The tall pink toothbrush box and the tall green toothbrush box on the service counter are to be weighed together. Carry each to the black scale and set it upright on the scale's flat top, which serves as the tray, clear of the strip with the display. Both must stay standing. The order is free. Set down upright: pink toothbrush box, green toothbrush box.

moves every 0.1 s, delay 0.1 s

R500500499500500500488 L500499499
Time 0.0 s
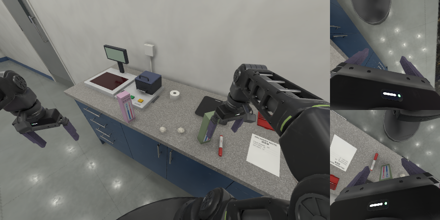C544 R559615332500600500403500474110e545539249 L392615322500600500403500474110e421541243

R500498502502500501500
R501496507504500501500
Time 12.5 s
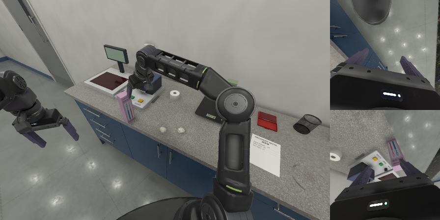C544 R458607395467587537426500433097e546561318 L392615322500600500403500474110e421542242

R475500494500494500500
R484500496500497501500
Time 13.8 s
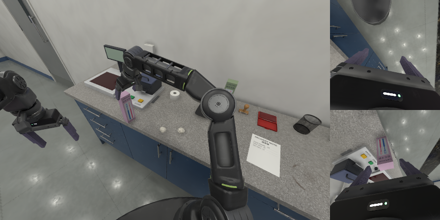C544 R445607393463587534433500426097e538565321 L392615322500600500403500474110e421542242

R497507502
R494516506
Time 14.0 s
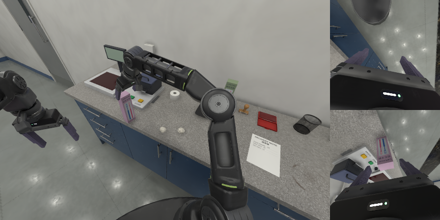C544 R445608393463587534433500426097e538565321 L392615322500600500403500474110e421542242

R489526510
R487532512
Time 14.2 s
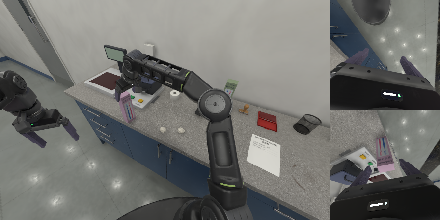C544 R443612395463587533433500426097e536566322 L392615322500600500403500474110e421542242

R487532512
R489526510
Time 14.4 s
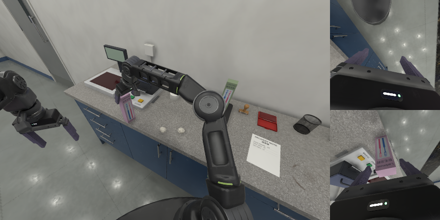C544 R440620398463587533433500426097e533569325 L392615322500600500403500474110e422542242

R493518507
R495512503
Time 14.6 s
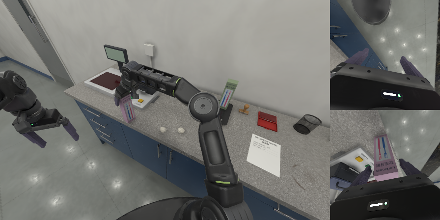C544 R437626400463587533433500426097e531573326 L392615322500600500403500474110e421542242

R498506501
hold
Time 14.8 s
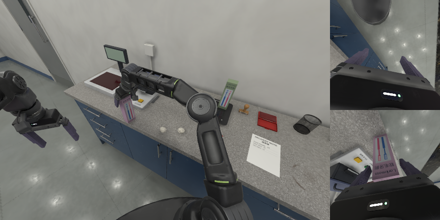C544 R436628401463587533433500426097e529574327 L392615322500600500403500474110e421542242

hold
R501498499500500500462
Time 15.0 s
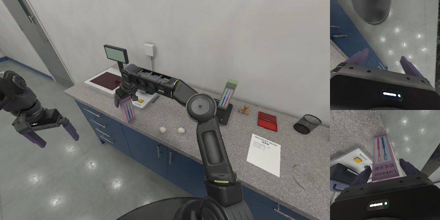C544 R436628401463587534433500426097e529574327 L392615322500600500403500474110e421542242

hold
R501499499
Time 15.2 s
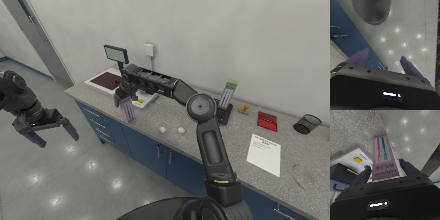C544 R436628401463587533433500426097e529574327 L392615322500600500403500474110e421542242

hold
hold
